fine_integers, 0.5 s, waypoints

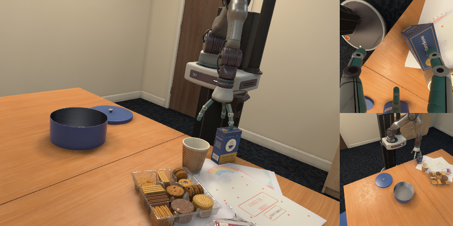R 307 210 132, 2 2 -100, 98 21 3, 119, tips 0 -69 123, 60 34 123, -59 34 123. Camera 1258 684 489, -77 -56 -32, -62 77 15
30671,20963,13238,19739,24347,453,11930,0,-6862,12319,5971,3447,12304,-5924,3420,12326

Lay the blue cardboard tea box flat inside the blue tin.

31809,24407,14435,19668,24469,243,11930,0,-6853,12323,5919,3417,12329,-5919,3417,12329
